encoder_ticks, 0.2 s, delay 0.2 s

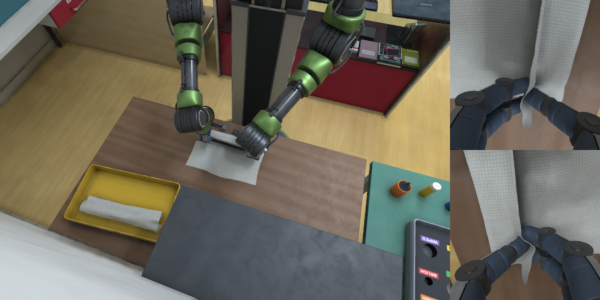R joints -19 -8 81 17 -113 24, 280 -118 43, -7 0 -100, 100 -6 -7, 0, tips 0 -3 146, 12 5 148, -12 5 148. L joints -27 -3 76 17 -113 24, 297 73 45, -6 0 -100, -100 6 6, 0, tips 0 9 142, 12 -2 144, -12 -2 144. Torso joints 833. Base. Camera 763 120 902, -45 -16 -88, -29 96 -2
1830,1956,2971,2239,757,2321,0,0,-3,146,12,5,148,-12,5,148,1740,2015,2914,2246,761,2325,0,0,9,142,12,-2,144,-12,-2,144,833,0,0,2048

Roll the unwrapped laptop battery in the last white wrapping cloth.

1832,1962,2958,2238,762,2317,0,0,20,132,12,-14,138,-12,-15,138,1740,2023,2897,2244,766,2324,0,0,-4,136,12,9,139,-12,10,138,833,0,0,2048
